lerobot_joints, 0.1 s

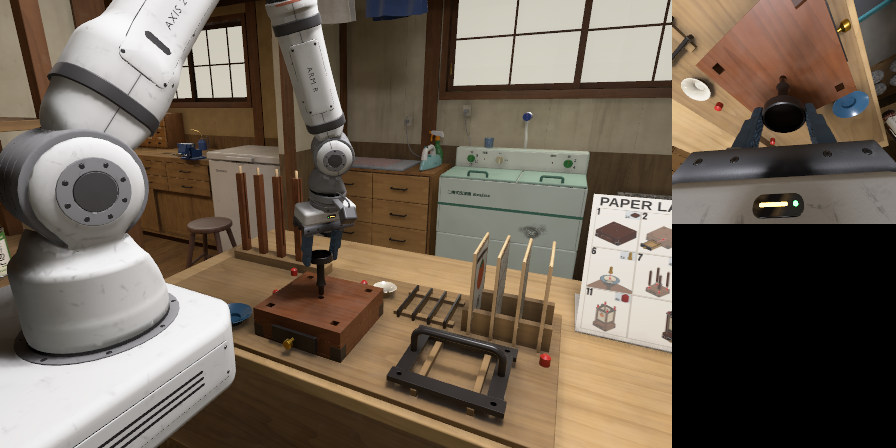R joints 11 31 128 43 21 -112, 486 -28 170, 13 22 -97, -87 49 0, 51. Torso joints 588. Base. Camera -166 -444 482, 83 48 -30, 50 -87 -2
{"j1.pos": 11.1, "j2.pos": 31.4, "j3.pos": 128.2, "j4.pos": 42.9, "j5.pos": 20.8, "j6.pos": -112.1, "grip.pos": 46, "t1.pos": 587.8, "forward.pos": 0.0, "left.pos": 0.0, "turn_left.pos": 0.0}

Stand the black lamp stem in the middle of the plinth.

{"j1.pos": 10.9, "j2.pos": 31.9, "j3.pos": 128.0, "j4.pos": 43.3, "j5.pos": 20.6, "j6.pos": -112.4, "grip.pos": 37, "t1.pos": 587.8, "forward.pos": 0.0, "left.pos": 0.0, "turn_left.pos": 0.0}
